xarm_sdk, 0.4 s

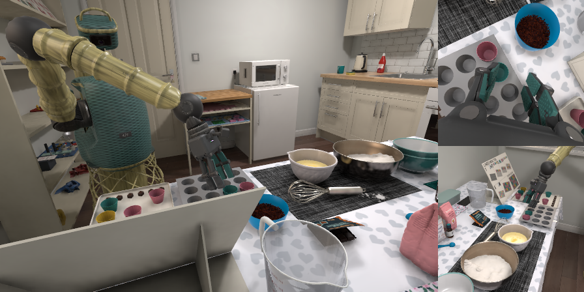R 882 110 84, 38 19 -91, 46 -89 1, 56. Base. Camera 1375 -228 424, -77 53 -37, 58 81 -5
arm.set_servo_cartesian([881.9, 110.4, 83.8, 179.6, -24.8, 27.3])
arm.set_gripper_position(427)
base.move(0.0, 0.0, 0.0)

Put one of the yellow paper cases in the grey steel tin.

arm.set_servo_cartesian([850.5, 12.4, 88.0, 179.6, -24.8, 26.8])
arm.set_gripper_position(448)
